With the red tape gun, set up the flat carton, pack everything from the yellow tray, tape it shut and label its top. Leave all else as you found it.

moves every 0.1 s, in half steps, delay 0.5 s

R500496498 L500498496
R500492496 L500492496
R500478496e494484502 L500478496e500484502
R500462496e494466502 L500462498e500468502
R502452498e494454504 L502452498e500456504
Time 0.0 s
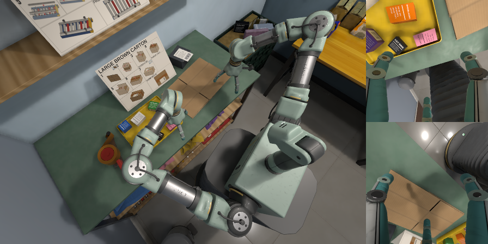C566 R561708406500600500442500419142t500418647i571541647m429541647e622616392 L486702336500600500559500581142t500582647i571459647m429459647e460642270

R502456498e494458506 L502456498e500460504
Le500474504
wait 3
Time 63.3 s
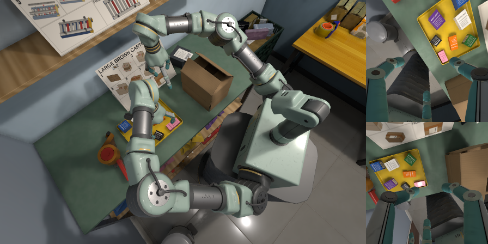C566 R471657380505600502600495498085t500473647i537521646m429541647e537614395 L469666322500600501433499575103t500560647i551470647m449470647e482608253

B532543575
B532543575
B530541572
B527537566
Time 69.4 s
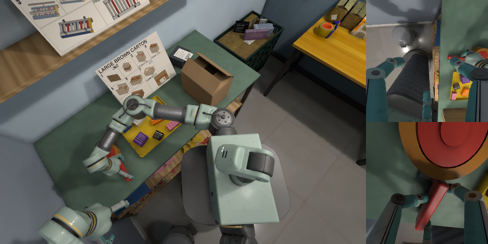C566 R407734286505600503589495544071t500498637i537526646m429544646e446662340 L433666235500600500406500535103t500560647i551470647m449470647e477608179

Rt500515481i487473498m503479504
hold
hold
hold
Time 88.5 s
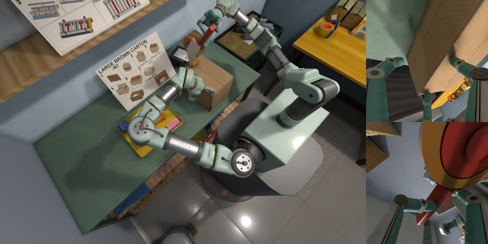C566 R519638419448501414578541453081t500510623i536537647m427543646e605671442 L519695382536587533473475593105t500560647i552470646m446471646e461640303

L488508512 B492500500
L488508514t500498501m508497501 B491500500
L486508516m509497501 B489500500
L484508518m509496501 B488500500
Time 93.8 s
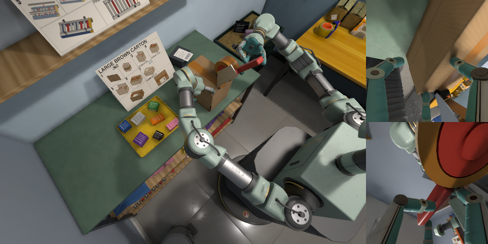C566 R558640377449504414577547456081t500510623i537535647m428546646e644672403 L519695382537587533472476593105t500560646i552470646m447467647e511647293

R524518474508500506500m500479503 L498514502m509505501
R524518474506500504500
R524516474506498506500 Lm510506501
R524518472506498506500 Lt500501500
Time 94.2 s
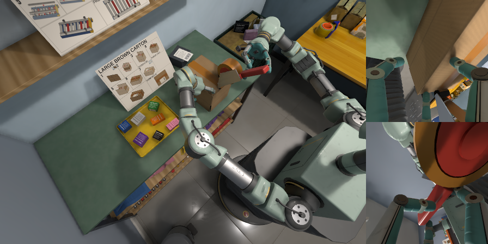C566 R563643372449508414573556462081t500510623i538534647m429548645e649674404 L519695382536587533472476593105t500560646i552470646m447467646e511647293

R524520472508498506500 Lt500501501m511506502
R526528468512498510500 Lm512507502
R530536464516500516500
R532542464520500522500 Lm513506501
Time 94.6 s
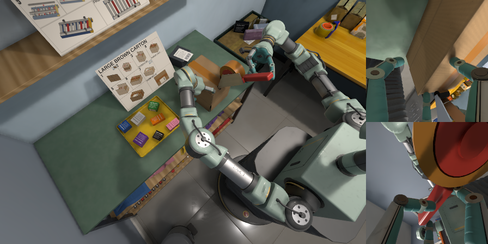C566 R567645368448511415570562465081t500510623i538533647m430549645e654677404 L519695382536587533473476593106t500560646i552470646m446468646e511647293

R534538462524498528500i495471499m503487503 L498514500
R534540460528498528500 Lt500498500m514506501
R534542460528498528500
R534542460530498530500 Lm515506501
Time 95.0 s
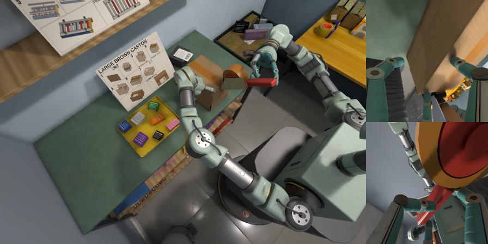C566 R571649363448514416567568470082t500510623i537537647m428544646e658679404 L519695382536587533473476593107t500561647i552470646m446470646e511647294

R534542460530498530500
R532544460530498530500 Lt500497500m516506501
R530544462530498530500
R526550468530498528500 Lm517506500
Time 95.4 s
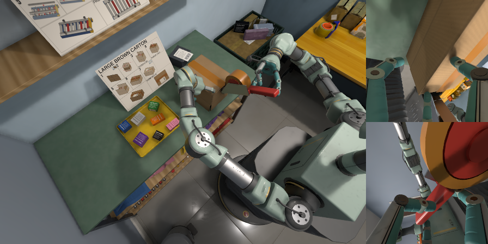C566 R576656358446517417557579479082t500510623i536538647m427542646e664684403 L519695382536587533473476593107t500561647i552470646m446470647e511647293

R524554472530498528500
R520556476528500526500 Lt500496500
R520558476528500526500 Lm517506500
R518560476528500526500 Lm518506500
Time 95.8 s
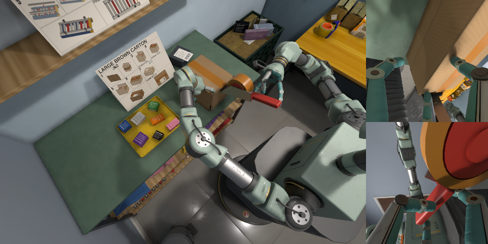C566 R581663352444521420545589492082t500510623i536538647m427542646e672688402 L519695382536587533473476593107t500561647i552470646m446470647e511647294

R518560478528500526500
R518558478528498526500 Lt500496500
R516554482526500524500 Lt500495500
R510550486524500522500
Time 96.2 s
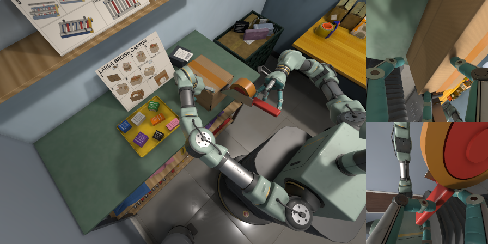C566 R584672348441524423532595506082t500510623i536538647m427542646e678692400 L519695382536587533473476593106t500561646i552470646m446470646e511647294

R506546492520500518500 Lm518506501
R502544494518500516500 Lt500496501
R502540496516500514500
R500528496512500512500
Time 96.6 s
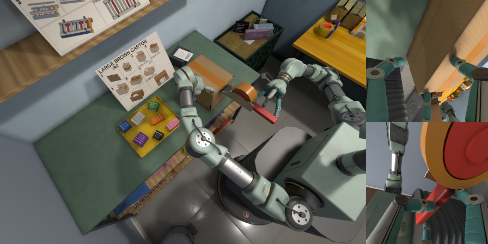C566 R587681345438527426519596519082t500510623i536538647m427542646e685696397 L519695382536587533472476593105t500561646i552470646m447470646e511647294

Lm517505501
hold
R500498498504500502500
hold
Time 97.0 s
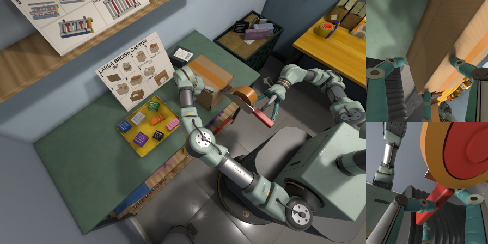C566 R588689344435528429510595528082t500510623i536538647m427542646e690699394 L519695382536587533472476593104t500560646i552470646m448471646e512647294

hold
R496494504496502496500
R492492510492504492500
R488492514490504492500 Lm517504501
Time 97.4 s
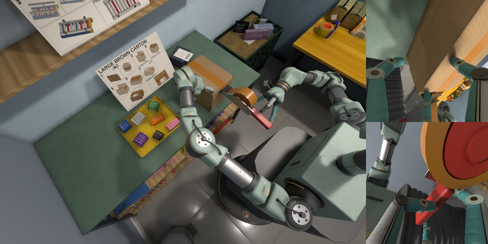C566 R588692344434528430507595532082t500510623i536538647m427542646e692700393 L519695382536587533472476593104t500560647i552470646m448470646e511647294

R488494512
R490496508
hold
Lt500497500
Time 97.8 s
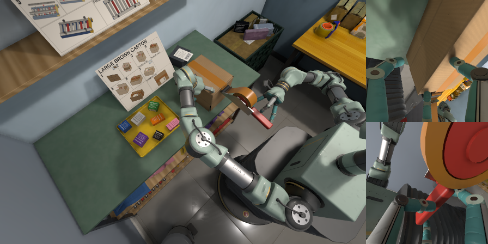C566 R588692344434528430508595531082t500510623i536538647m427542646e692700393 L519695382536587533472476593104t500560647i552470646m448470647e512647294

hold
hold
R496506502
R496516504504502504500 Lm516502500
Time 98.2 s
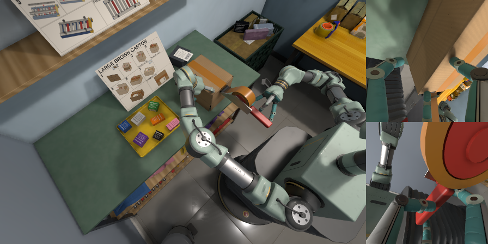C566 R587692346435528429512596526082t500510623i536538647m427542646e691700393 L519695382536587533472477593103t500560647i552470646m449471647e512647294

R496526504
R496530504 Lm515501500
R494530504502502504500
R494528504 Lt500498500
R494522502 Lm514500501
R496512502
